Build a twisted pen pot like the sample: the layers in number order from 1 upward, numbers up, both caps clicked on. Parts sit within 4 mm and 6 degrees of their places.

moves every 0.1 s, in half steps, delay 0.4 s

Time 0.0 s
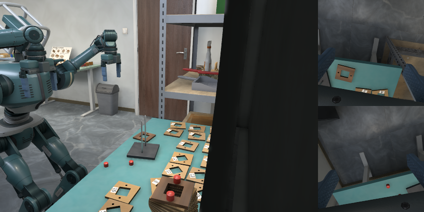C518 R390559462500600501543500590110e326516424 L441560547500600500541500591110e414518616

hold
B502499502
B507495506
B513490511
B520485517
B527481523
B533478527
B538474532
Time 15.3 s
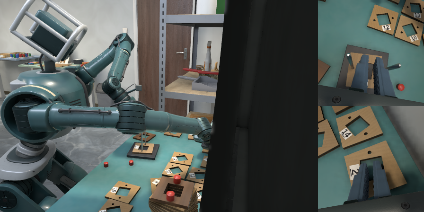C518 R565623474537568563586500449009e485561402 L490588469563577489483500401010e457512541

R500490500 L546496580503516506500
R498478499 L547536583503518506500
R484460496500498500500 L542562576503520506500
R468442492500494500500 L538574570503520506500e491560561
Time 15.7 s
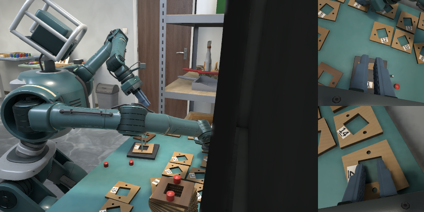C518 R566624475537568563586501448021e485562403 L495571478560579485476500403010e449511558

R446430487500492500500 L536578566503520506500
R428428487500490500500 L534580565503518506500
R418430484500488500500 L534580565504518505500
R416430483500486500500e462428447 L536582566503518506500
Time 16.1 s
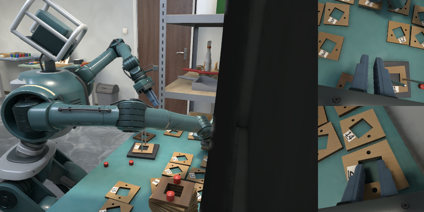C518 R562616474536568564587500450022e484555398 L504582495553582479463500407010e447524575

R413432484499484502500 L536580566502518505500e492546525
R415434485499484502500 L535576563503516504500
R416434483499484502500 L527562552503510504500
R416434483500484500500 L521546538502506501500
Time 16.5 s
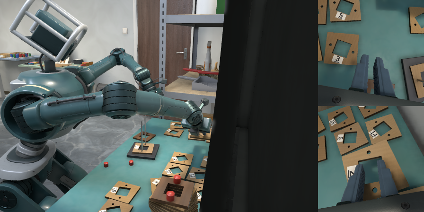C518 R546600471532568567590500457022e477538385 L512600509545585474450500413010e445537583

R412436483500484500500 L512524520
R409442484499486502500
R404458481499486502500
R397474480500486500500 L498498499
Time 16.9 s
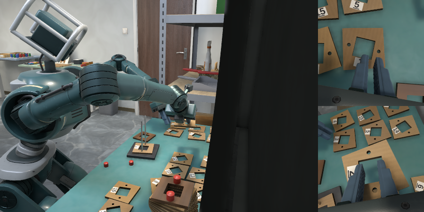C518 R530587468525568569594500466022e470530377 L518613520541587471443500418010e444544586

R397498480500488500500e449492455
R402518480499488502500e455498461
R420526485e468512465
R446524490500496500500e483520473
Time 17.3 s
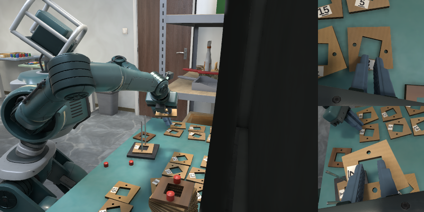C518 R506576463517568571597500478022e455523364 L519615521541586471442500418010e444546587

R473516495500496500500
R492506498
hold
hold
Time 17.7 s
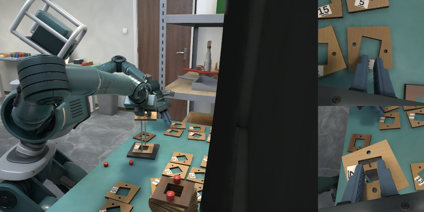C518 R489580460513568572599500483022e448524356 L519615521541586471442500418010e444546587

R501502519500502500500
R501502537
R502502544
R501502541501502498500
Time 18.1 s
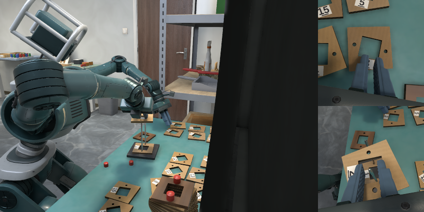C518 R488581460512568572599500484022e448525355 L519614521541586471443500418010e444546587

R500506525
R500510509
R500514500
R500518500
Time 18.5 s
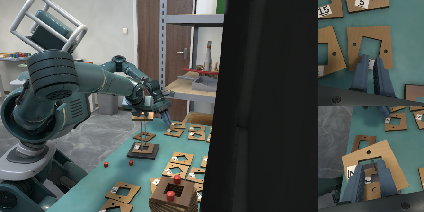C518 R488581467513568572599500483022e451521361 L519614521541587471443500418010e444546587

R500530500
R500546500 L502502501
R501564498 L509508496
R500576500 L516514490
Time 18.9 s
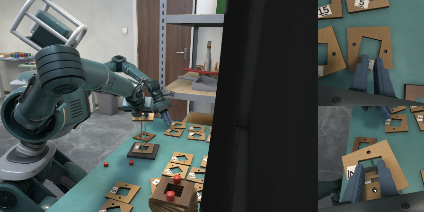C518 R488584469514568572598499482022e454519365 L519614521541586471442500418010e444546587

R500584500 L524520485
R500584500 L528524485
R501582498 L523530487
R501576498 L514530491
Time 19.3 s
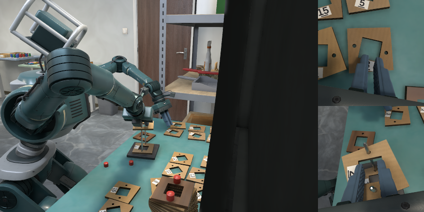C518 R488595469513568572598499482022e457521367 L520616520541587471442500418010e445546586

R502550501 L507520495
R502520501 L504508497
L500500500500500500500
L500500500
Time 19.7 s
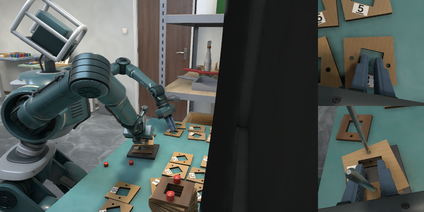C518 R488615469513568572598499483022e467525377 L525622517541587471442500418010e451549582

hold
R500500500500500500490 L500500500500500500512
R500500500500500500490
hold
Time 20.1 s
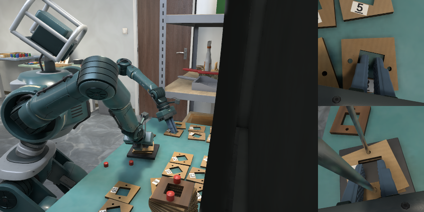C518 R488618469513568572598499482022e469526379 L525623517541587471442500418010e452549581

hold
hold
hold
R500464500 L500490500500500500507
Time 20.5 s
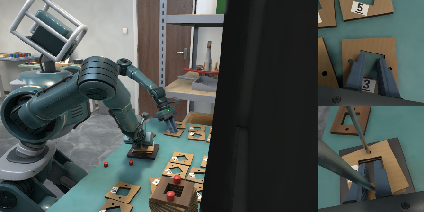C518 R488618469513568572598499482012e469526379 L526623517541587471442500418019e452549581

R500428500500500500503 L500476500
R498402499e452468457 L497454496500496500500e493474501
R498394499500500500496e449470460 L493436492500492500500e489464499
R499388502e451476461 L488418485500488500500e488456498
R504392500499502502500e456482468 L484408478499486502500e488454494
R527402496496510503500e466476487 L480404474500484500500
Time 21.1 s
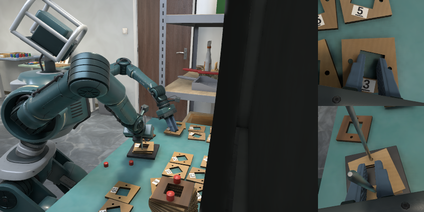C518 R489605469514568572598499482015e462522373 L525618517541587472443500418020e451547581

R554422492495520504500 L476408472500482500500
R570442491493530505500 L470414462500480500500
R575462490492534507500e494466537 L462426451502480501500
R578472489492536507500e504476536 L450440440500480500500
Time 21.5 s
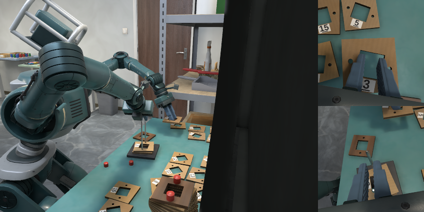C518 R489584469514568572598500481010e454518367 L523601513543587475451500413020e449539581

R577480486492538507500e512486533 L443458432499482502500
R572482488490538506500e514488534 L440478428499482502500
R572482488490538506500e517494536 L439490423500482500500
R570480487492536507500e522498536 L437500422500482500500
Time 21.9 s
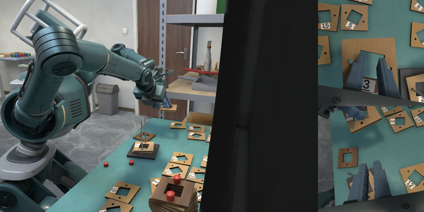C518 R505572467526573563591503459010e451511371 L515583504547587482464500407020e447528576

R571480485492536507500e525500538 L438504425500486500503
R573482486490536506500e527500543 L450504440500490500500
R572480488490536506500e530506547 L466502457499494502500
R577478486492538507500e529508556 L481502476
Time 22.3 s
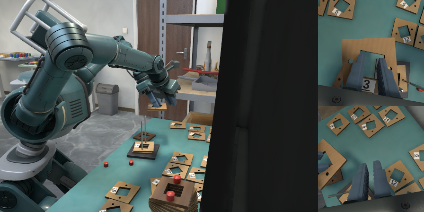C518 R522568464538580547574504433010e455509380 L500579486549587490479500402020e450515561

R580478485493536505500
R574480489494526503500
R557484491496516503500
R532490494 L500500500
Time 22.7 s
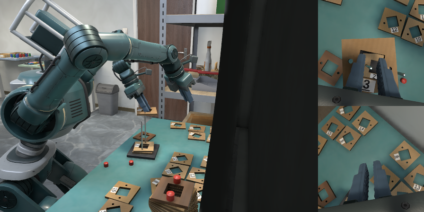C518 R538563460544585530553502415010e462510391 L492580476549587492484500401020e452510551

R510496498498502499500
hold
hold
L497502485500500500507
